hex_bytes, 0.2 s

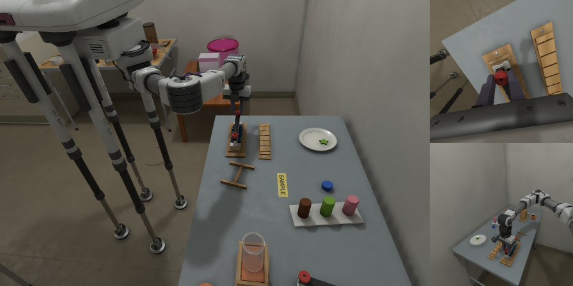R 46 638 944, 0 100 0, 95 0 -31, 25. Base. Camera 736, -6 65 76, 100 9 0

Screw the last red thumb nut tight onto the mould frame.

8008008008037FFCDBFFE800800800
